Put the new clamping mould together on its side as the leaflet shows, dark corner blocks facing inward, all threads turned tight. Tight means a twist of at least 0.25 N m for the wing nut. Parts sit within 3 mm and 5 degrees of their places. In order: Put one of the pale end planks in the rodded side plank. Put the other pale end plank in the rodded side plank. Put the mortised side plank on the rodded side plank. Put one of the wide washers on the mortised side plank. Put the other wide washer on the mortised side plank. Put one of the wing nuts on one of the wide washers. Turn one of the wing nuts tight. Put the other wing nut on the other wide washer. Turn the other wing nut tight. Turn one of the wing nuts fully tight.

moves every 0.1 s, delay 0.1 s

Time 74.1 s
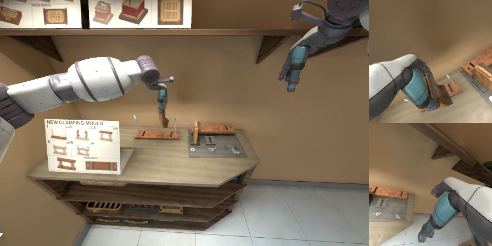C536 R596534366500600500541500591119t521486652i530630654m506630655e650537265 L466585414500600499497499400083t521493653i530390655m506389655e370540321

L447525522e480509481
L447525522500501500500e483509483
L447523523e485507485
L452522521e489506489
L461518519e493506493
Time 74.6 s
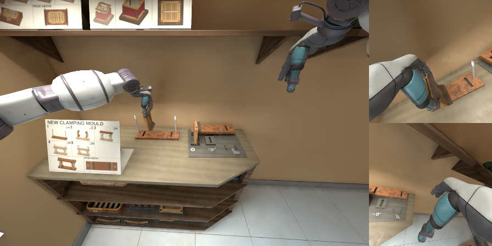C536 R596535366500600500541500591119t521486652i530630654m506630655e650537266 L438600425500600499496499400083t521493653i530390655m506389655e360545312

L473510514e495503494
L483508508
L493502503
hold
L501499500
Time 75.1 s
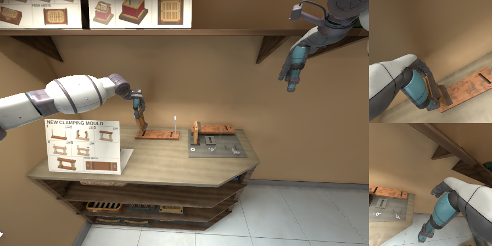C536 R596534366500600500541500591119t521486652i530630654m506630655e650537266 L425606432500600499496499400083t521493653i530390655m506389655e358547310

hold
hold
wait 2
L500507499501500501500
L500515499
L499521499
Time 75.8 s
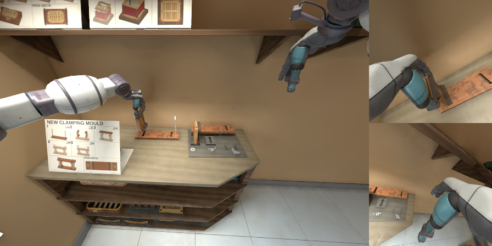C536 R596534366500600500541500591119t521486652i530630654m506630655e650537266 L425606432500600500496500400083t521493653i530390655m506389655e358547310

L499519500501500500500
L500516500
L500513500
L500511500
L500510500
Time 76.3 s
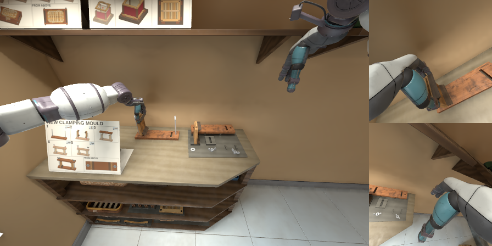C536 R596534366500600500541500591119t521486652i530630654m506630655e650537265 L425616431499600501496501400083t521493653i530390655m506389655e358550310

L501511500
L500511500
L500507500
hold
hold
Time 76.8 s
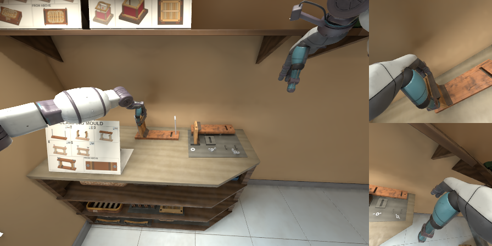C536 R596534366500600500541500591119t521486652i530630654m506630655e650537266 L425621432499600501496501400083t521493653i530390655m506388655e358552310

hold
Lt501475499i499514500m501511499
L500500499t500492500i500505500m500504500
Lt500501500i500499500m500499500
L499499500
Li500499500
L500497500t500501500m500499500e499495499
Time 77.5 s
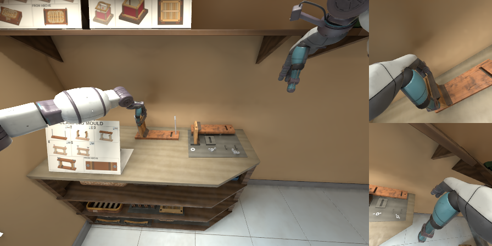C536 R596535366500600500541500591119t521486652i530630654m506630655e650537266 L425621432499600501496501400087t521495653i530388655m506387655e358552310

L500489500t500502500i500497500m500497500
L500480500t500508500i500493500m500493500
L501476499500502500500t500511500i500489500m500491500
L503476498500506500500t500511500i500489500m500490500
L508477495500514501500t500508499
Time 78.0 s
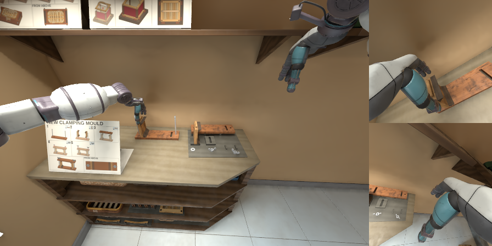C536 R596534366500600500541500591119t521486652i530630654m506630655e650537266 L425614431499600501495501400103t521503653i530379655m506380655e358549310

L513481492500521502500
L521482489500528502500
L526483488500533502500e502494503
L531485488500535502500
L533487488500535502500
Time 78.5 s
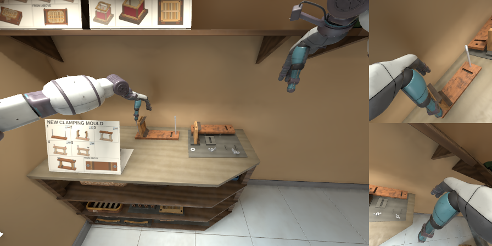C536 R596534366500600500541500591119t521486652i530630654m506630655e650537266 L433604427496600503456501410116t521511653i530374655m506373655e357547309

L535490489501535502500
L537492490501535502500
L538495491501534502500e521502520
L540496492501534501500e525502523
L541497492502535501500e528504524
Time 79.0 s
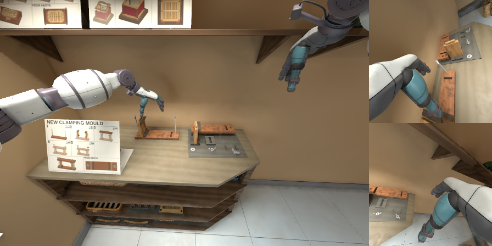C536 R596534366500600500541500591119t521486652i530630654m506630655e650537266 L451599422495600508412499453116t521511652i530375655m506373655e364547316

L541499492502535501500e532507526
L542498493502535501500e535506526
L542500493502534501500e539506527
L542502494502534500500e542506527
L541502494502534500500e545504526
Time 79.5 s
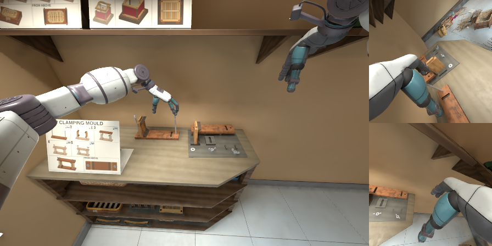C536 R596534366500600500541500591119t521486652i530630654m506630655e650537266 L472598418500599514401498513116t521511652i530375655m506373655e380550329

L541505494502535500500e549503526
L541504494502535500500
L541507495502534500500
L540508495502534499500
L539511496502534499500e559501518
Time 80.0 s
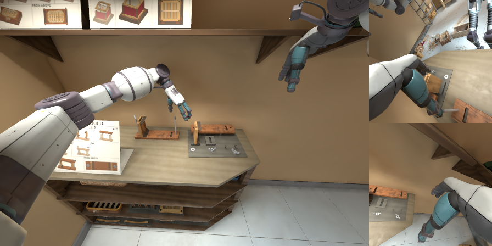C536 R596534366500600500541500591119t521486652i530630654m506630655e650537266 L494599415511598515428498569116t521511652i530375655m506373655e405552341

L538513497501534500500e564498515
L538514499501533500500e567498512
L536514499501530500500e566499508
L529514500501525500500e556499504
L522509501501519500500
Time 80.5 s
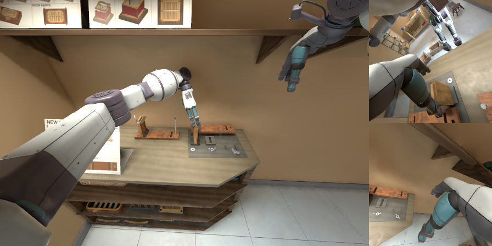C536 R596534366500600500541500591119t521486652i530630654m506630655e650537266 L513606413522597507479498598116t521511652i530375655m506373655e437553348

L512507501501511501500
L506503501501506501500
L502501501
hold
hold
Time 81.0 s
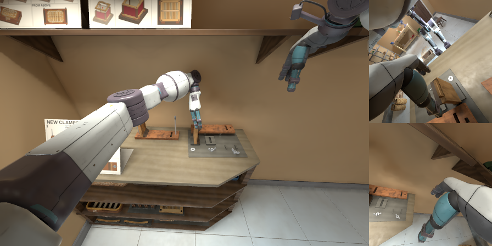C536 R596534366500600500541500591119t521486652i530630654m506630655e650537266 L520609413523597503499497600116t521511652i530375655m506373655e451552348

hold
hold
L500505502t500494501i500501500m500503500
L499511503t500490501i500504500m500506500
L499519503t500488500i500507499m500509499
L499521503501500500500t500489500i500504498m500510500
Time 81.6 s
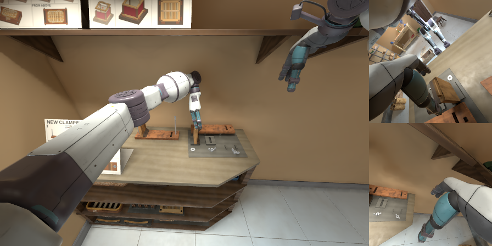C536 R596534366500600500541500591119t521486652i530630654m506630655e650537266 L520611414523597503499497600106t521505653i530380656m506376655e452553348

L500521502t500490500i500503498m500511500
L500518501t500495500i500504499m500511500
L500512500t500495500i500507500m500505500
L499508500t500501500i500504500m500499500
Lt501488500i500505501m500503500
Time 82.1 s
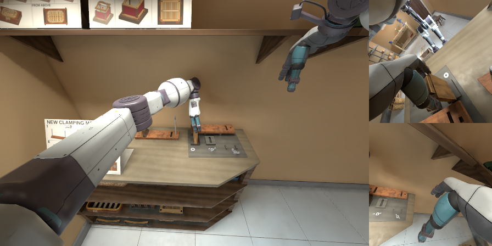C536 R596534366500600500541500591119t521486652i530630654m506630655e650537266 L520620415523597504499496600086t521494653i530387654m506388654e454558348

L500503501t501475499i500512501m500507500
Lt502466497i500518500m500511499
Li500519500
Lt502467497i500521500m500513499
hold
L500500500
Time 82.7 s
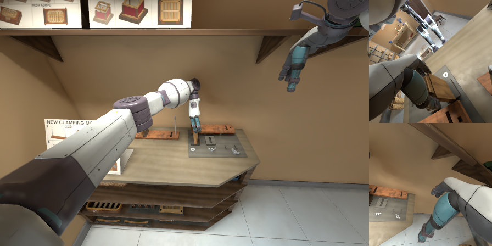C536 R596534366500600500541500591119t521486652i530630654m506630655e650537266 L520621415523597504499496600083t521492653i530388655m505389654e454558348

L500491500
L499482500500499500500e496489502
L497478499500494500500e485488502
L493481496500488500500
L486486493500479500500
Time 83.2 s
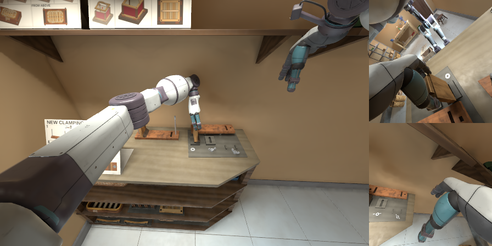C536 R596534366500600500541500591119t521486652i530630654m506630655e649537265 L519615415522597505494496600083t521492653i530388655m505389654e451555348

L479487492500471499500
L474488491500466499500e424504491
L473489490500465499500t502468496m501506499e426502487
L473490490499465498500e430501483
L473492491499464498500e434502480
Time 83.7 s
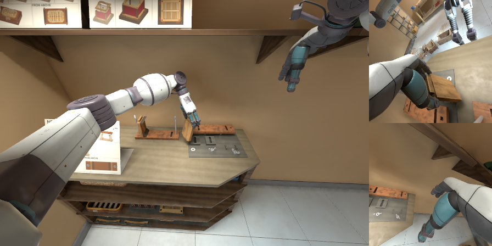C536 R596534366500600500541500591119t521486652i530630654m506630655e650537265 L508609411515597517443495582080t521491654i531387655m505393654e419556345

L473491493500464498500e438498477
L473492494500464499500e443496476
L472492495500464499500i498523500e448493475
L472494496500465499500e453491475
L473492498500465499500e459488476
